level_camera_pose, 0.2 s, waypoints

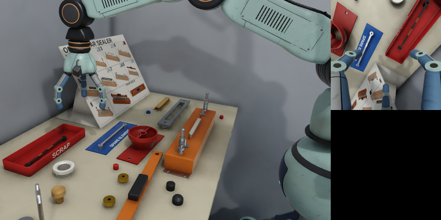R -232 307 772, 0 100 0, -94 0 33, 119, tips 0 -67 147, 58 34 147, -58 34 147. Base. Camera 437, 3 38 92, 100 -7 0
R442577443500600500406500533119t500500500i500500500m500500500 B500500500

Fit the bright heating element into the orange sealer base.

R462584451500600499406500533088t500511500i483490500m517490500
